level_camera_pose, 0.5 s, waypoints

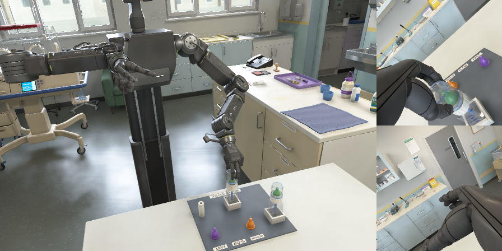R -140 187 698, 86 29 -42, -42 -7 -90, 81, tips 13 -10 103, 18 89 104, 3 90 105, -11 90 102, -24 88 86. L 125 626 820, 2 99 -17, -28 17 95, 34, tips 13 -16 104, 20 -62 106, 4 -62 105, -9 -35 47, -18 -35 43. Base. Camera 780, -3 44 90, 100 7 0
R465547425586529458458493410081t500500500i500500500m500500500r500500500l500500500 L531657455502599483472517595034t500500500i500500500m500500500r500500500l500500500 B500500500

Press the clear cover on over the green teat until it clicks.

R465547425586529457458493410081 L532658454501599485472515595018t502474492i498515497m501513496r501501501
